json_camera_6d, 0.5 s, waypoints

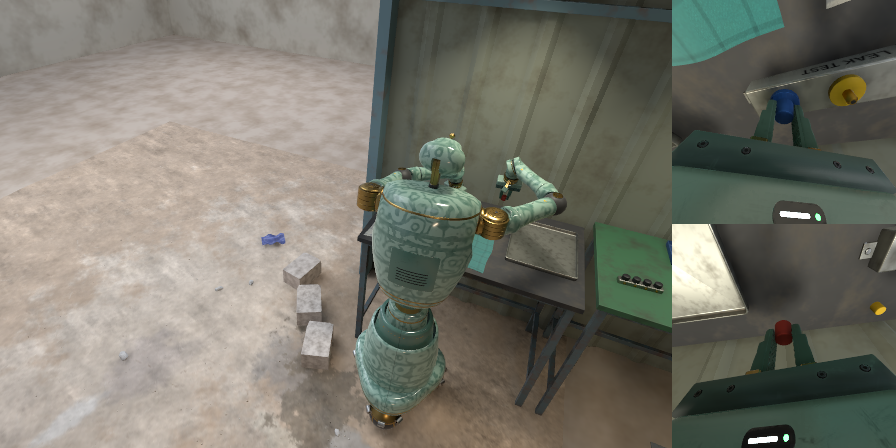R 841 -138 1982, 9 60 79, -93 -22 28, 22. L 619 -111 2083, 15 71 69, -57 -50 65, 22. Base. Camera 1206, 2 -80 -60
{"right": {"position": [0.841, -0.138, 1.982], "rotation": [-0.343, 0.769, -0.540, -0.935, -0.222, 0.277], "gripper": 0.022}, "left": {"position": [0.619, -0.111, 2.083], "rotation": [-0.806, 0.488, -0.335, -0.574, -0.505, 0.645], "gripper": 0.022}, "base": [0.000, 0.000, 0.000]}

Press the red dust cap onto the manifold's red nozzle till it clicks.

{"right": {"position": [0.841, -0.138, 1.982], "rotation": [-0.343, 0.769, -0.540, -0.935, -0.222, 0.278], "gripper": 0.000}, "left": {"position": [0.619, -0.112, 2.081], "rotation": [-0.807, 0.482, -0.341, -0.574, -0.504, 0.646], "gripper": 0.044}, "base": [0.000, 0.000, 0.000]}
